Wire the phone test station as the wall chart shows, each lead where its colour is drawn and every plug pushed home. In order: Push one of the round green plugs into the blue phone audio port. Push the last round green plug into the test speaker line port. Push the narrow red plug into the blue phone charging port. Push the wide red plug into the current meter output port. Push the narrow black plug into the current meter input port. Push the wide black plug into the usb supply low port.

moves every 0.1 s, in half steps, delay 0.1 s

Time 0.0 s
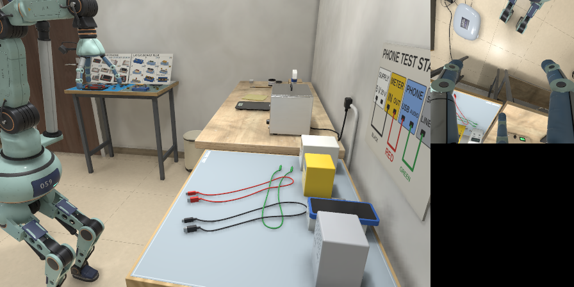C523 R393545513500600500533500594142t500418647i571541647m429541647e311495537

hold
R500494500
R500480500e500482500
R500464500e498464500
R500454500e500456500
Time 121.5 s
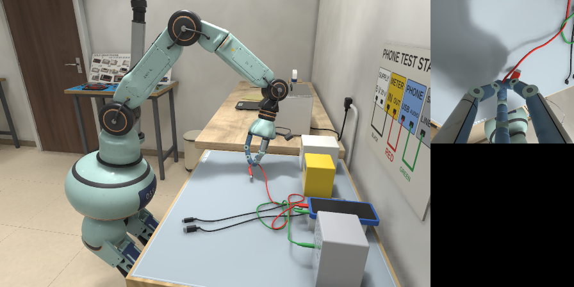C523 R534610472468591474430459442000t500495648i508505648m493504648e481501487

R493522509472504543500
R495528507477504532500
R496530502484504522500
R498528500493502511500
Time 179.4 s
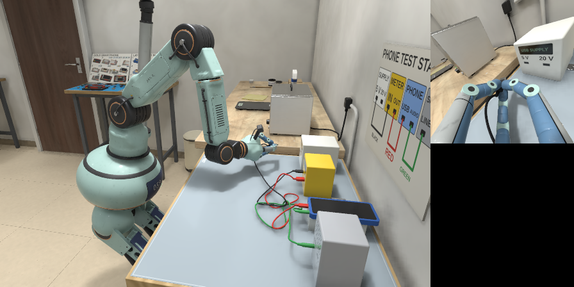C523 R555606497581516556522580444003t500490646i506503645m492507647e488512475

R531510505510534499500
R529508505508534499500
R528510503506532499500
R526510503504530500500
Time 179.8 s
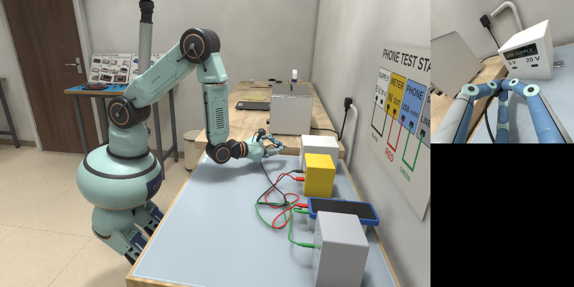C523 R562608497593513534508585447003t500490646i506503645m492507647e493514482

R524508502502524500500
R522506500500518500500
R520506498
R518506500500504500500
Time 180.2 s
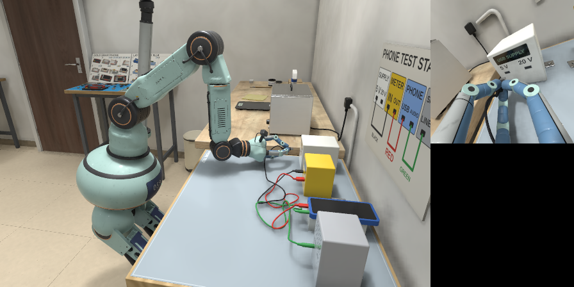C523 R568610496598512517498586448003t500490646i506503645m492507647e496516488

R510504499
hold
R500500500
hold
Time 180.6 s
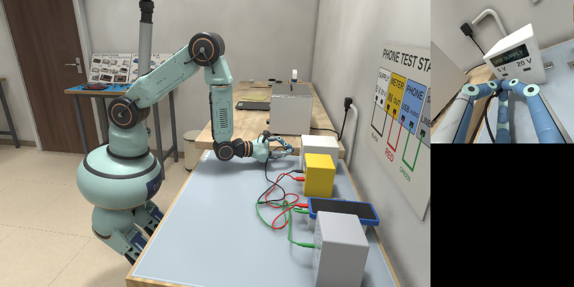C523 R570610496598512516498586449003t500490646i506503645m492507647e497517489

R502500500
R504500500500502498500
R508502499500506498500
R510502501500506498500
R510502501500506498500
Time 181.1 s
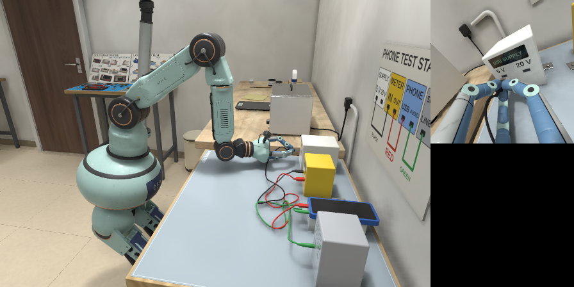C523 R572611496598511513497586448003t500490646i506503645m492507647e498518490

R508502499
hold
R502500502
R502502502
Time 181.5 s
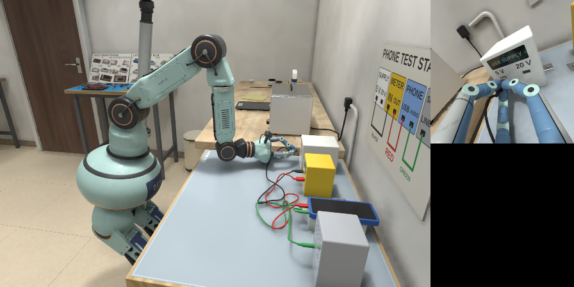C523 R573611495599511511497586449003t500490646i506503645m492507647e499519491

R504502502
hold
R502502502
R502502502
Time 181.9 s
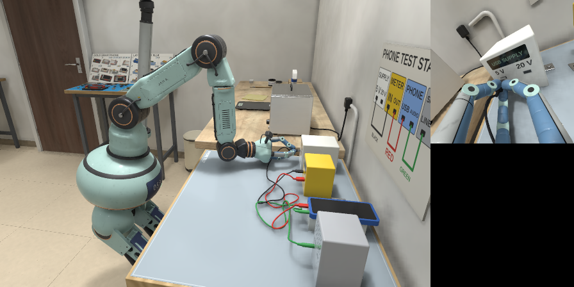C523 R574611496599511511497586448003t500490646i506503645m492507647e499519491

R504502502
hold
R502502500t500511495i492496495m513488491
R502502502
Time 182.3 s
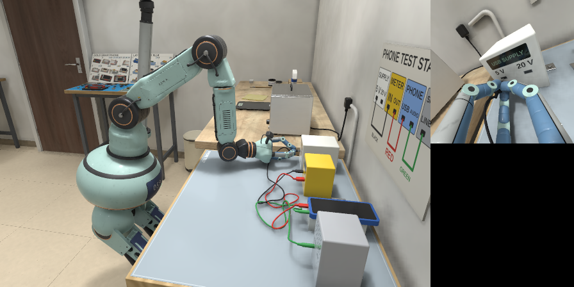C523 R574612496599511511497586448000t500490646i503502643m494508647e499519492

R502502502
R504502502
hold
R500500498t500513493i491495494m514487489
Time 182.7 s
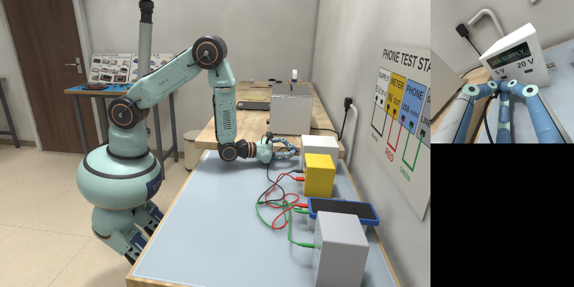C523 R574612496599511511497586448000t500490646i503502643m494508647e499520492

hold
hold
hold
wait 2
R492498501t500510495i493496496m511489492
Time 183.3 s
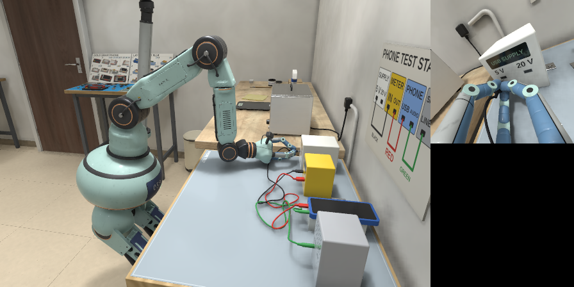C523 R574612496599511511497586448000t500490646i503502643m494508647e499520492

R484498502498498500500t500509496i495497498m509490494
R478498502484490504500t500507496i497498498m508491494
R476496500471480507500t500507497i497499499m507491495
R474496497461472508500t500506497i498500499m505492496
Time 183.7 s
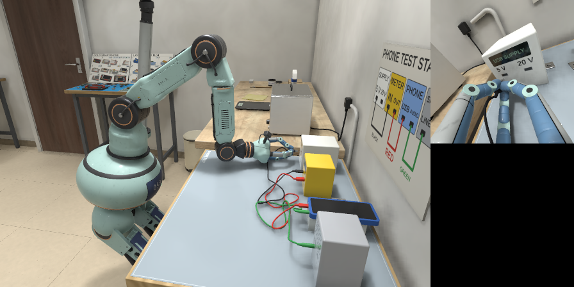C523 R571612497598512514497583444000t500490647i504502644m494509647e498518491

R474496497454468506500m506492496
R474496497450466505500i499500500m505492497
R476498496448464503500m505492496
R478498496444462499500
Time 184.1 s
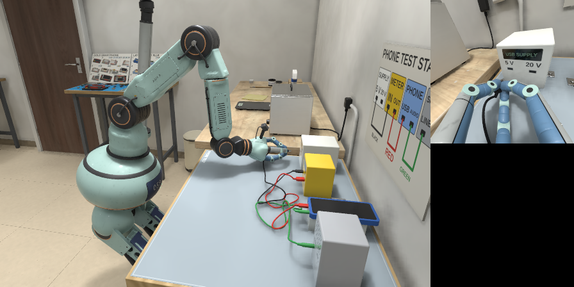C523 R565611497593524529509560421001t500490647i504502644m494509647e491511485

R479498494443462495500
R481502494443460492500
R485504493445460489500
R487506493446462485500
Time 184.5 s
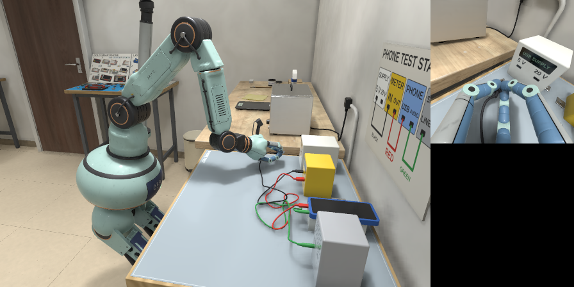C523 R560612496583537542536522409001t500490647i504502644m494509647e485506483

R490508497448464483500
R492510497452476483500
R494512499456488482500t500506497
R496512500462494482500
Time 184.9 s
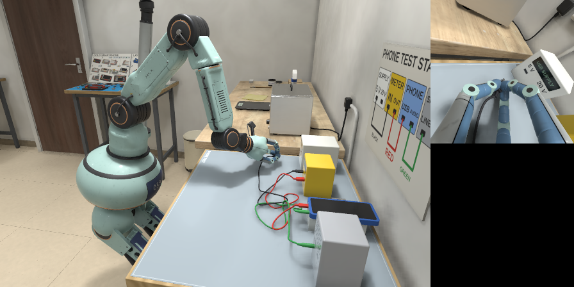C523 R558613495577544546558481421001t500490647i504502644m494509647e483504482

R498512500468496485500
R498512500479498492500t500504498i500501500m503493497
R498510500
R498508500500502500500
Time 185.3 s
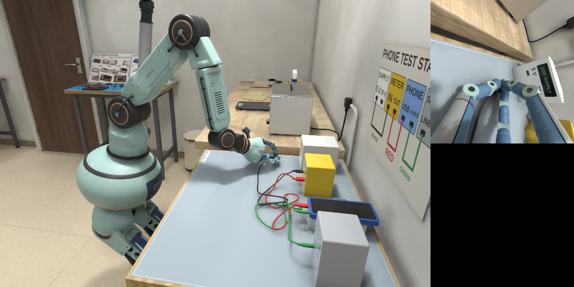C523 R557616495580546538558458430002t500489647i504502644m493508647e484505484

Rt500505498m503494497
R500500500
hold
hold
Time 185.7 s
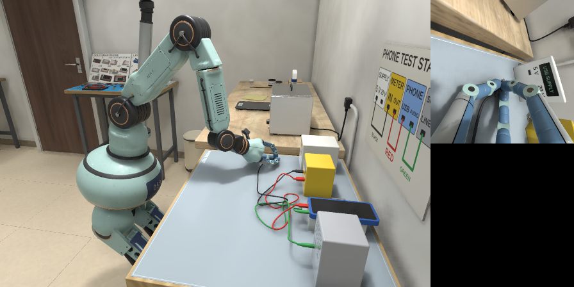C523 R557617495581546537557457430002t500489647i505503644m493508647e485505483

R500504500
R500506500i500499500
R500508500
R500508500
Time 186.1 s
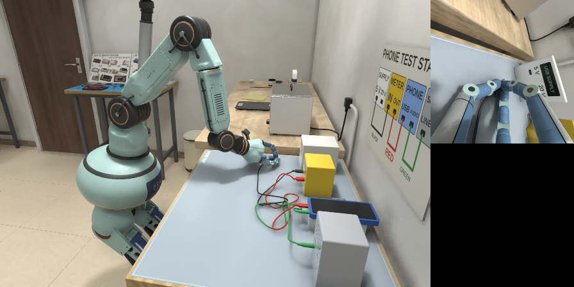C523 R557618495581546537557457430002t500489647i505503644m493508647e485506483

R500508500
R500498500
Ri499498499m503494498
hold
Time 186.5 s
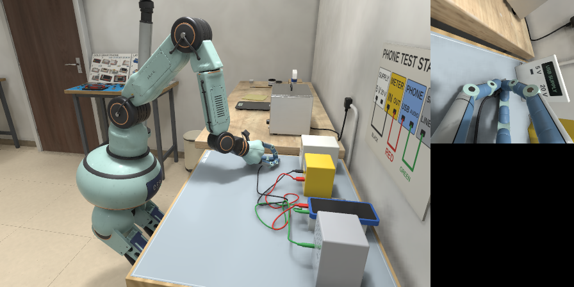C523 R557618495581546537557458430002t500490647i505503645m493509647e486506483

hold
hold
hold
Rt500503499i499500500m502496499
Rt500501500m501499500
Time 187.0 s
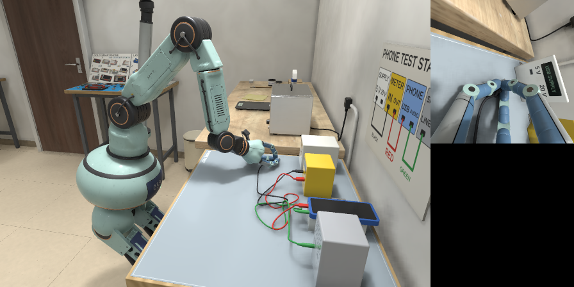C523 R557618495581546537557458430002t500490647i505502644m493509647e486506483

Rt500498500i501501500m499501500
Rt500496500i503502500m497502500
Rt500494499i507504500m494502499
Ri507504501m493501499
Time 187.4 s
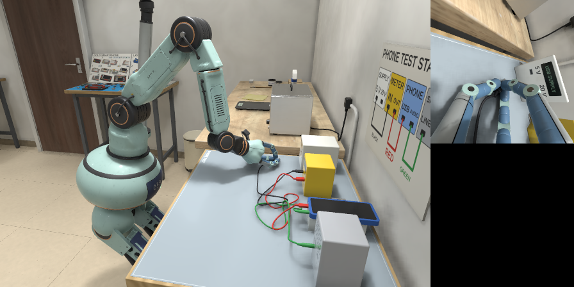C523 R557618495581546537557458430006t500487647i506503644m492510647e485506483

Ri506504502m495499500
Rm497498500
Ri502502501
R502500500498506502500
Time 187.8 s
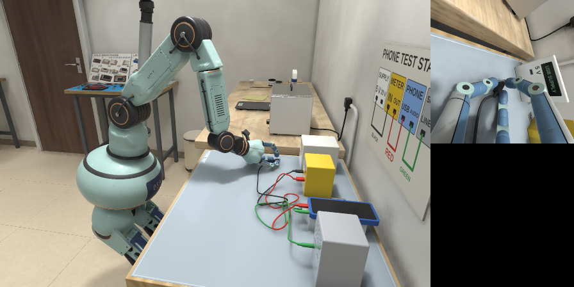C523 R557618495581546537557458430017t500483647i513507646m486510647e486506483

R502500500497512506500t500501500
R500500502495518511500
R500500502493522511500
R500500502493520509500
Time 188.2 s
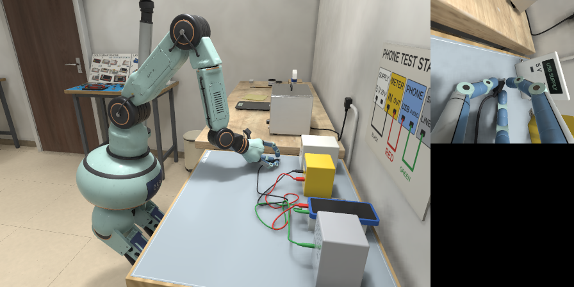C523 R557619495581550530553458426018t500483647i514508646m485509647e484504486

R500500502497514508500
R500500502498508504500
hold
hold
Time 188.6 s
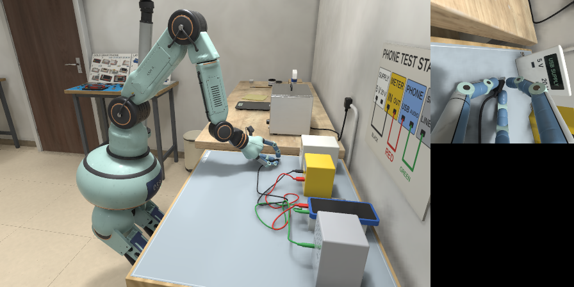C523 R557619495581556519547459422017t500484647i514508646m485509647e482501491

R500500498t500502500i498499500m502498500
R500502498t500505500i496498500m504497500
R500504498m504497500
Rt500505500i496498500m505497500
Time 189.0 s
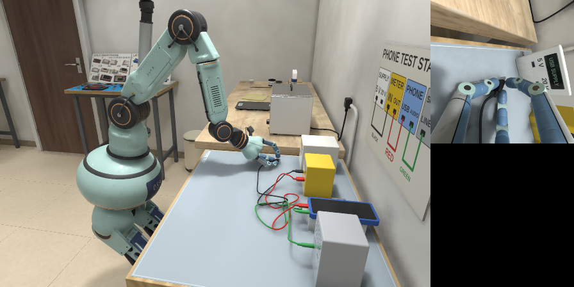C523 R557619494581556519547458422014t500486647i513507646m487508647e483501491

R500502500t500499500i496498500m500499500
R500504500i496498500m500500499
Rt500499500i496498500
R500502500t500504499i497498498m505496498
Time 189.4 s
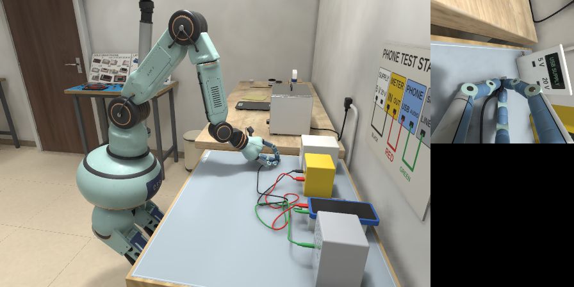C523 R557619494581555519546458422008t500488647i509505647m489507647e483501491

R498498500t500506498i495497497m508494497
R500492500m507495497
R500484500t500504498i496498497m505496497
R500478500i498499498
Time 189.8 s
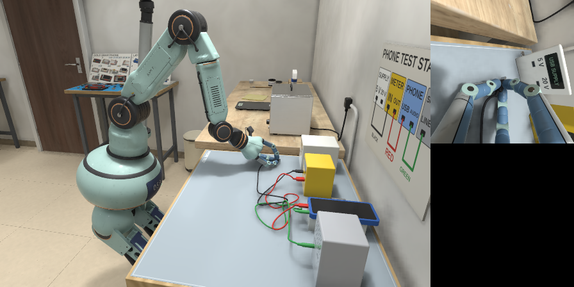C523 R557619494581556519547458422006t500489647i508504646m490507647e482501491

R500474500m504496498
R500474502i498499499
R500480500
R500486500
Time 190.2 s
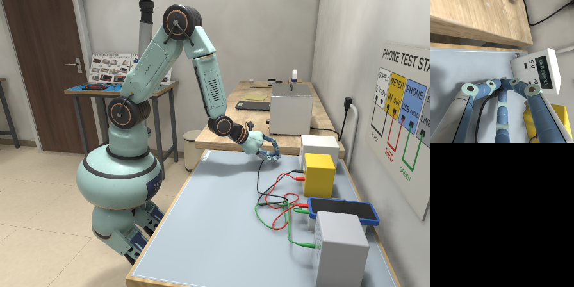C523 R557613494581556519547458422006t500488647i508504646m490507647e478497492

hold
hold
hold
R502498500510502503500t500506497i496497498m506494496
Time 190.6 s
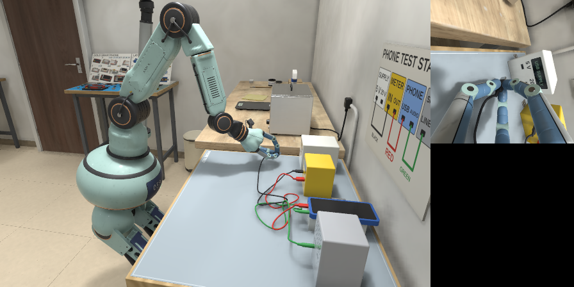C523 R557612494581556519547458422006t500488647i508505646m490507647e476496493

R502498500521506506500m507494496
R504498500527508507500
R504496502533510509500
R506496501537514508500
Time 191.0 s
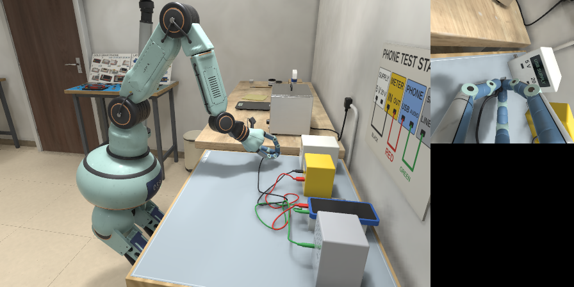C523 R557611495580556523545470416005t500489647i507504646m490506647e476496492

R508498503539516508500
R512498503545520508500
R514498503549522505500
R514500503549524503500t500508496i495497497m508493495
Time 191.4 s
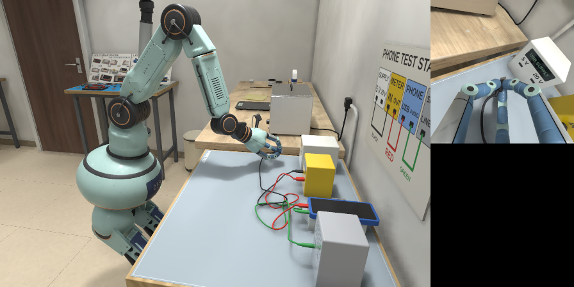C523 R559610495580553529534501406005t500489647i507504646m490506647e478497490

R514500503549524503500i494496497m509492495
R516500502552526501500t500509496i494496496m509492494
R518502502552528499500
R520504502550528495500
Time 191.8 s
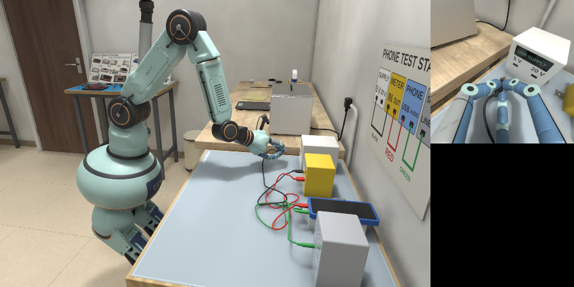C523 R563610496584543532516537409005t500489647i507504645m490506647e482502488

R520502502548526493500t500508496i495497497
R518502502543526492500
R516504500541526492500i494497497m509494495
R514504501537524490500i493496496m510494494
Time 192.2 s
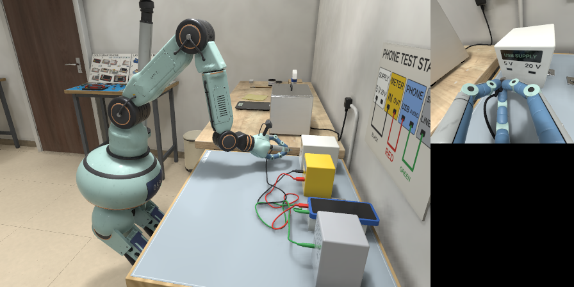C523 R567610496592529527501567426004t500489647i507504645m490506647e489508487

R514504501533520491500t500506497i495498497m507495496
R512502499525516492500i494497497m508494495
R510502499516510494500i495498497m507495496
R506502501508506497500
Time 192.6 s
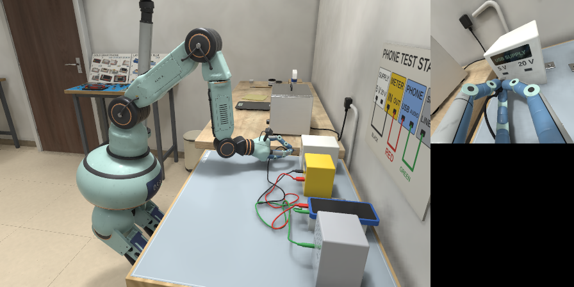C523 R570611496596518519495583444005t500489647i507504645m490507647e495514489

hold
R498500500
hold
Rt500507497i494496497m509494495
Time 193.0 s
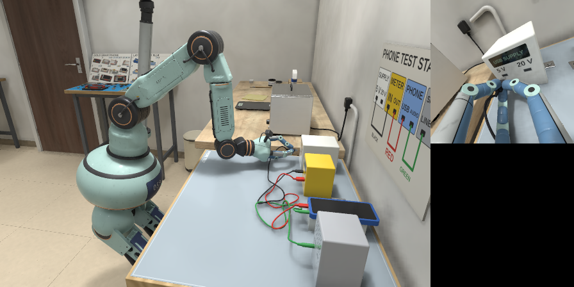C523 R571611496598515516495586449005t500489647i507504645m490507647e496516490

R506500497500498498500t500508496i493496496m510493494
R510502497
R510504497500498498500
R510504499
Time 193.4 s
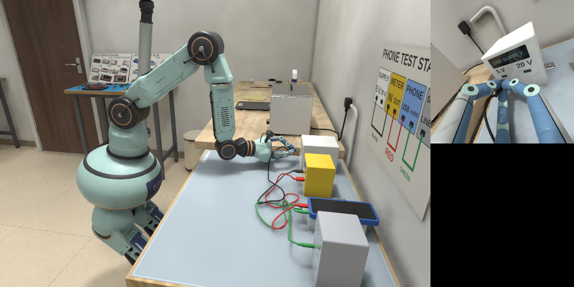C523 R572611495598515517496586448004t500489647i507504645m491507647e496516489

R508502499500498500500
R504502500
R502502500
R502502502
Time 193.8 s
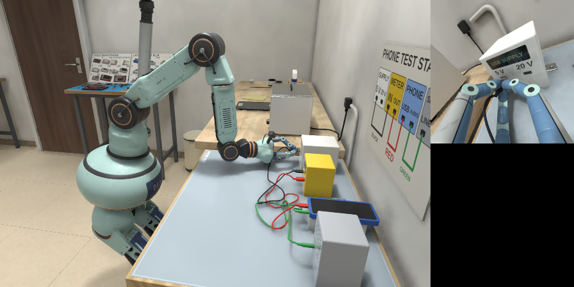C523 R574611495597514518497586448004t500489647i507504645m491507646e497517489

R502502502
R502502502
R504502502
R504502502
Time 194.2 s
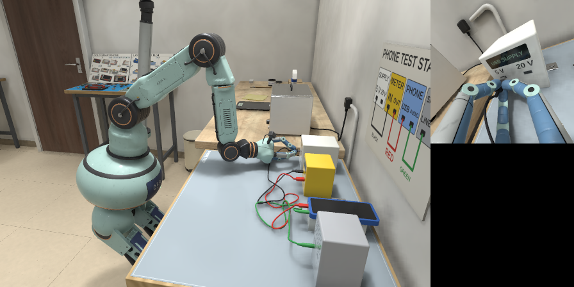C523 R574612496597514518497586448004t500489646i507504645m491507646e497518489

R500500500t500509495i491495494m511491493
hold
Ri491495495
hold
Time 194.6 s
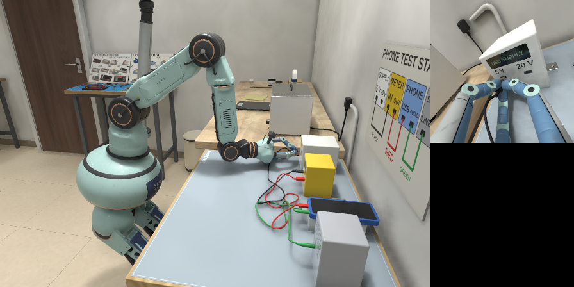C523 R574612496597514518497586448004t500489646i506503645m491507646e497518489

hold
hold
R500500500t500509496m511492493
R498500500t500510495i491495494
R498500498i490495494m512491492
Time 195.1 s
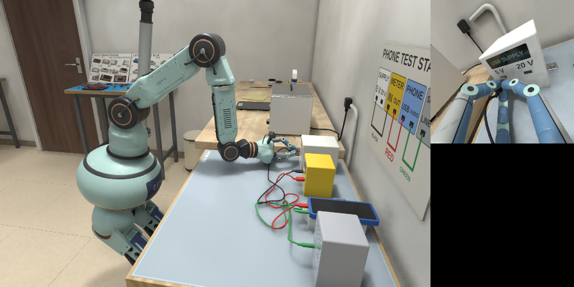C523 R574612496597514518497586448004t500489646i506503645m491507646e497518489

hold
R500500498
R504500498
hold
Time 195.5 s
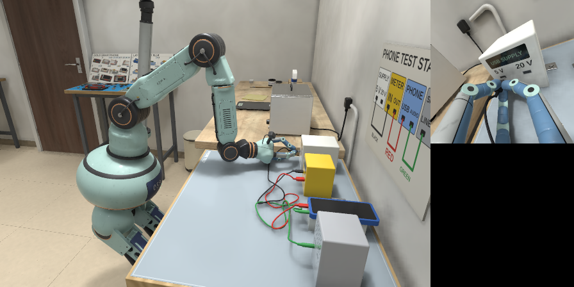C523 R574612495597514518497586448003t500489646i506504645m492507646e497518489

R504500500
R506500499
R508500499t500511495i490494494m513491492
R508500499t500512494i488493493m514490491
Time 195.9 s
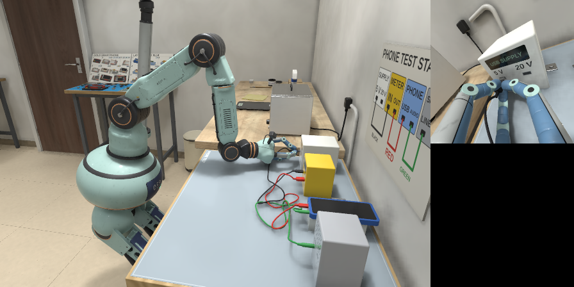C523 R575612495597514518497586448003t500489646i506503645m492507646e497518488

R508500499t500513493i487492491m516489489
R508502499t500514493i486492491m517488489
R508502499
hold
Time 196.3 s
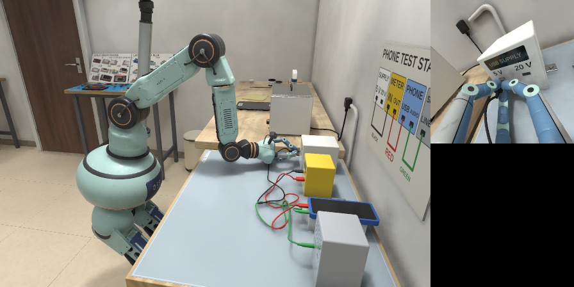C523 R575612495597514518497586448002t500490646i506503645m492507646e497518488

hold
Rt500516491i484490488m519486486
R510500501i483490487m520486485
R512500501
R514500501
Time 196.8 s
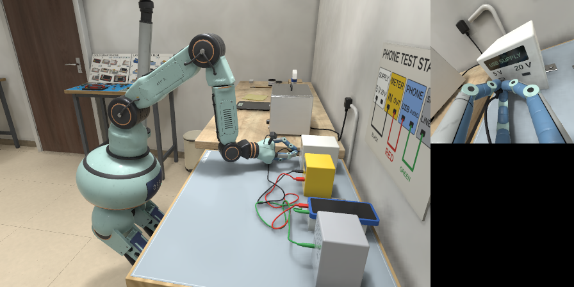C523 R575612495597514518497586448002t500490646i505503644m492507646e498518488

R514500501
R516502500
R518502500
R518500502
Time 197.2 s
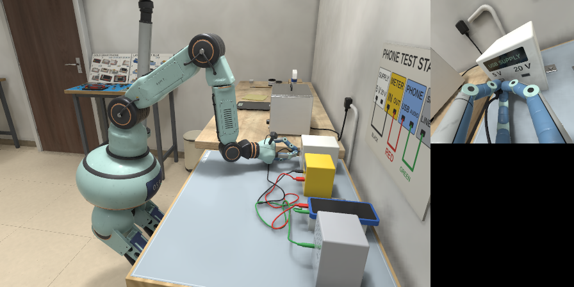C523 R575612494597514518497586448001t500491646i504503644m493508646e498518488

R518500502
R520502502
R520502504
R520502504
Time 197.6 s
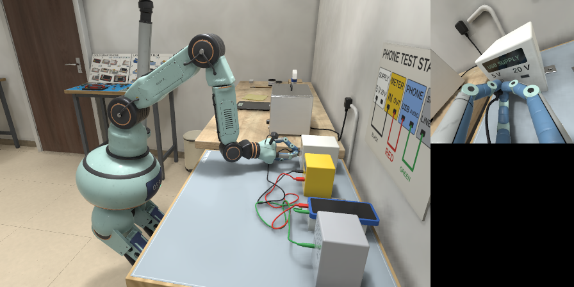C523 R576612494597514518497586449001t500491645i504504643m493508646e498518488

R522502504
hold
hold
R517502506i486490490m518485486
